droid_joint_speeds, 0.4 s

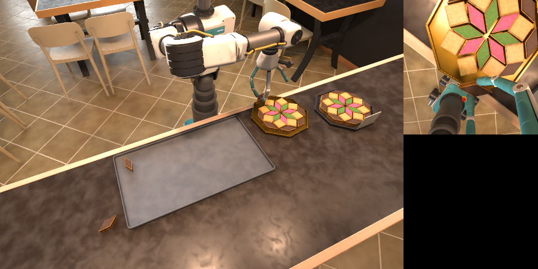R joints 119 12 -95 110 -74 83 1, 366 98 55, 5 0 -100, 10 -99 0, 105, tips 0 -138 177, 17 9 201, -17 9 201. Torso joints 241. Base. Camera 950 -452 721, -59 26 -77, 44 90 -4

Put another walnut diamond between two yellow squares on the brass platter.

[-0.06, -0.01, -0.07, 0.02, -0.08, -0.07, 0.14, 0.42, 0.000, 0.000, 0.000, 0.000, 0.000, 0.000, 0.000, 0.000, 0.000, 0.000, 0.000, 0.000, 0.000]
